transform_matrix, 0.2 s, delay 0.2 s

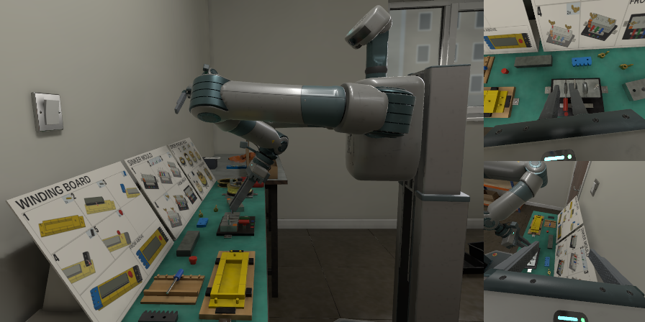R 701 -118 1193, 2 82 -57, 100 4 8, 128. L 507 62 867, 54 15 -83, 26 -97 -1, 24. Camera 269 1053 1181, 20 -97 -16, -98 -20 -3
right matrix: -0.086 0.996 0.016 0.701 0.573 0.036 0.819 -0.118 0.815 0.080 -0.574 1.193; gripper: 0.128
left matrix: 0.802 0.261 0.537 0.507 0.214 -0.965 0.150 0.062 0.557 -0.005 -0.830 0.867; gripper: 0.024

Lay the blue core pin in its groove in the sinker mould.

right matrix: -0.087 0.996 0.016 0.701 0.574 0.037 0.818 -0.118 0.814 0.080 -0.575 1.193
left matrix: 0.679 0.572 0.461 0.522 0.471 -0.821 0.324 0.147 0.563 -0.003 -0.826 0.870
